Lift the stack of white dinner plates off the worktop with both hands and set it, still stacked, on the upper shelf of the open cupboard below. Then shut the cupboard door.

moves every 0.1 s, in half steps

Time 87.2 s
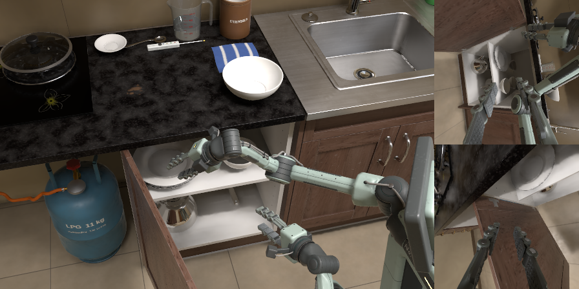C546 R473764478439574528570567476031e552783499 L535776443450538578485408536044e573790319

R476428421497500496495e468390474 L522450475491498498500
R471434418497498496500e466408454 L522450475491498498500
R466442413497498496493 L523448473489498498500
R458460411497500496500e467440417 L524448475489498498500
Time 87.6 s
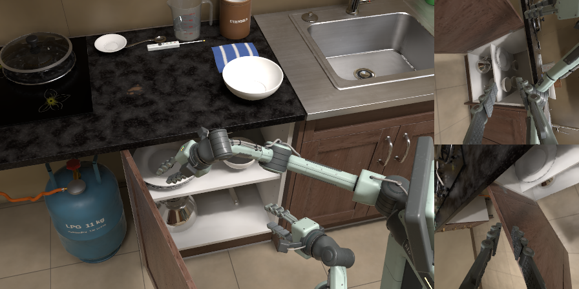C546 R467750461442577527572564474020e544762489 L541765437449544574483411542044e571778317

R449484408497500496494e473454414 L522450475489498496500
R443518418497498496500 L518456480491498498500
R441550430 L515464485491498498500
R440576447498498500500 L510476490493498497500
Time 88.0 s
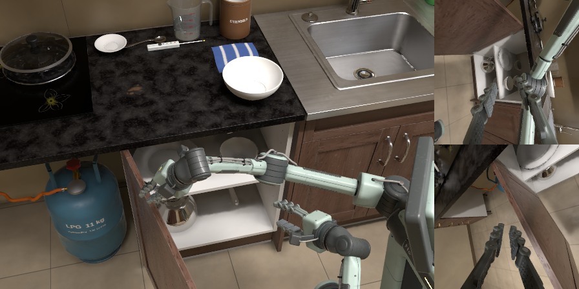C546 R455753443445579526575561474014e540757472 L545756433449550570481414548044e570767317

R445588458 L505480495494498499500
R448590466 L503486495494498499500
R453590469498498500500 L505486495496498499500
R469576478 L503490495498498498500
